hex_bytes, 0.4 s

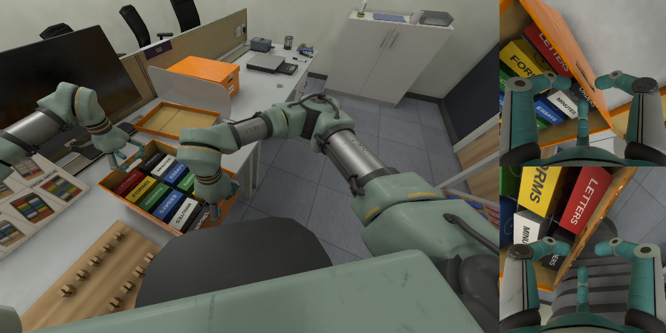R -92 467 221, 0 100 0, 89 0 -45, 40, tips 0 -28 133, 24 14 132, -24 14 132. L -437 473 389, 0 100 0, -90 0 44, 40, tips 0 28 132, 24 -13 132, -24 -14 133. Base. Head -10 52. Camera 621, 0 79 61, 100 0 0

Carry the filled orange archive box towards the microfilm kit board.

7F97FC964800800800B718008008008008008008008008007FE80392E800800800B8A800800800800800800800800800800800800800800
